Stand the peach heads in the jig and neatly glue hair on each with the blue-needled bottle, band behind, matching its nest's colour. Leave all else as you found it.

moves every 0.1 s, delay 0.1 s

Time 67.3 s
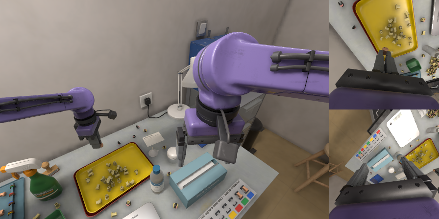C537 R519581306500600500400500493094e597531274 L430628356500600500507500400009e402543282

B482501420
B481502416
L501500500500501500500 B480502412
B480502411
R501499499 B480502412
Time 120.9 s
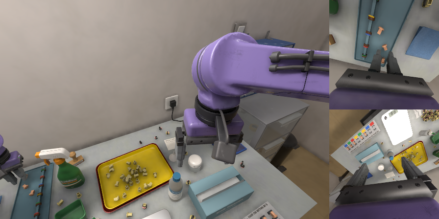C537 R519581306500600500400500493094e597531274 L348659338501600499416500446020e382561276

hold
L498504505
hold
hold
hold
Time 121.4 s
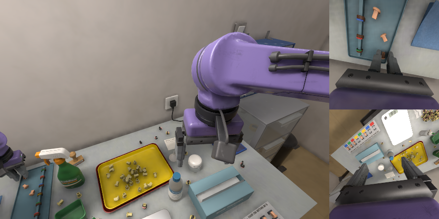C537 R519581306500600500400500493094e597531274 L343665344500600500413500450020e383571281

hold
L500503500500501500500
L501507500
L501510500
L501510500
L500507500
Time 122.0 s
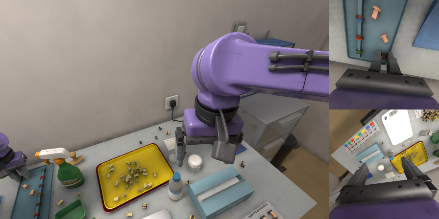C537 R519581306500600500400500493094e597530274 L343667344500600500413500451020e383572281

L500504500
hold
hold
hold
L500500500500500500488
hold
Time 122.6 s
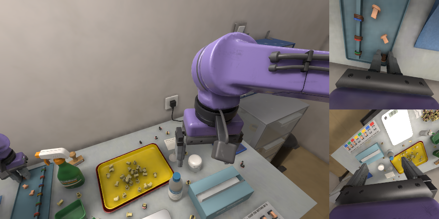C537 R519581306500600500400500493094e597530274 L343668344500600500413500451020e383573281

hold
hold
hold
L500500499500500500497
L500500499500500500505
hold
L500500500
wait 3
L500495500
L500490500
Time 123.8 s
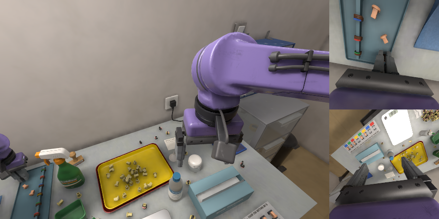C537 R519581306500600500400500493094e597531274 L343668344500600500413500451009e383573281

L500483500
L500480500
L500483500
hold
hold
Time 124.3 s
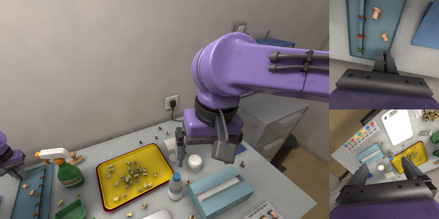C537 R519581306500600500400500493094e597531274 L343663344500600500413500451009e383570280

L500499500
hold
hold
Le497501496
Le492505492
Le488509489
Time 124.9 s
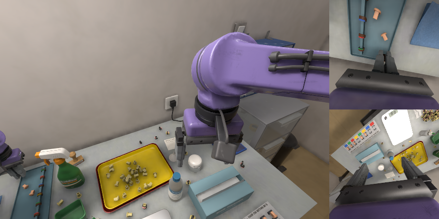C537 R519581306500600500400500493094e597530274 L343662344500600500413500451009e383569280

Le487511486
Le488511486
Le488513487
Le489514488
hold
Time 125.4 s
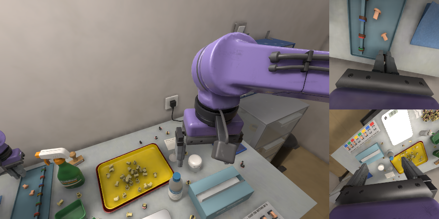C537 R519581306500600500400500493094e597531274 L343662344500600500413500451009e378573275

hold
hold
hold
hold
L505491495
L511481490500502500500
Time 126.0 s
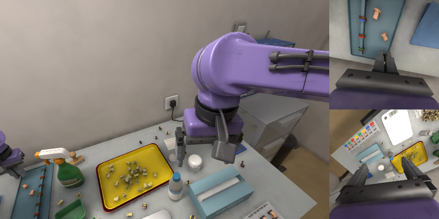C537 R519580306500600500400500493094e597530274 L343662344500600500413500451009e376575273

L521464482500511500500e483475462
L530451475500522500500e479476450
L535441471500533500500e478483443
L538437469500541500500e480493443
L539438469499546500500e484502448
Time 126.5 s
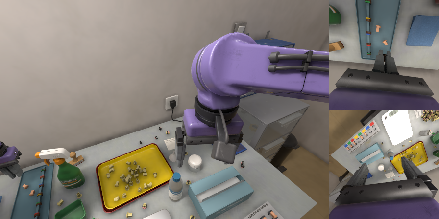C537 R519581306500600500400500493094e597531274 L351649337500600501406500466009e370568259

L541443469499549500500e487511455
L546458468499554500500e489522462
L551475466499560500500
L556487466499564500500
L558493468499566500500
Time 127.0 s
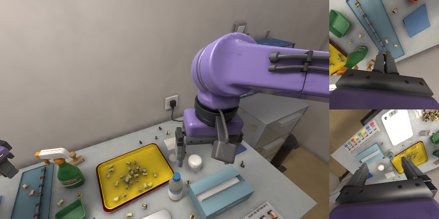C537 R519581306500600500400500493094e597531274 L368629325500600501405499532009e364573241

L560494471499567500500
L562495473499566500500
L565495476499560500500
L567495479499551500500
L572494482499534500500
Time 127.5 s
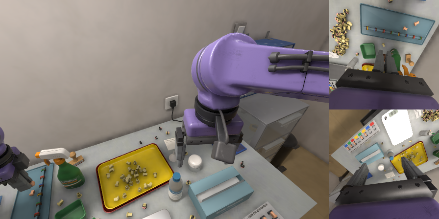C537 R519581306500600500400500493094e597531274 L391626314499600501464499593009e363581235

L576494484499519500500e506462524
L579494486499508499500
L579495488
L568496491
L553497493
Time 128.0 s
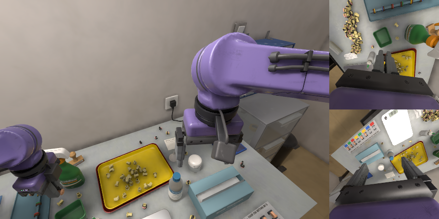C537 R519581306500600500400500493094e597530274 L420624308499600501493499600009e366567244

L533498496
hold
L506500499
hold
hold
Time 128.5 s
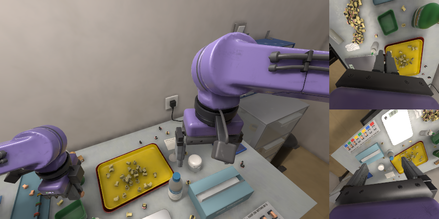C537 R519581306500600500400500493094e596530274 L433623306500600500493500600009e371557251

L501500500
B500500498
B498500492
B496500483
B493500473
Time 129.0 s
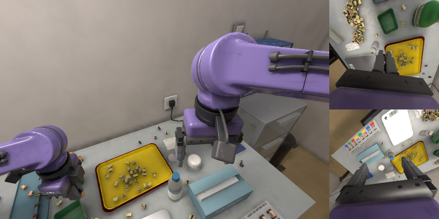C537 R519581306500600500400500493094e596530275 L434623306500600500494500600009e371557251

B492500464
R502500499 B489500456
L501500500 B488501448
B486501440
B484501434
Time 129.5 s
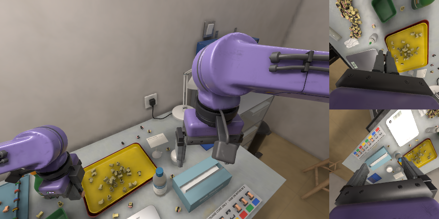C537 R519581306500600500400500493094e596531277 L434623306500600500494500600009e370557249

L501500500 B482501429
B481501423
B481502418
B480502414
R501500500 B479502413
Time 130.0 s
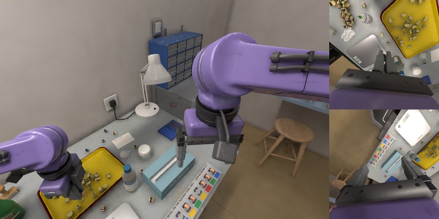C537 R519581306500600500400500493094e595531278 L434623307500600500494500600009e370556249

L501500500 B479502412
B479502412
B479502412
B479502414
B480502416
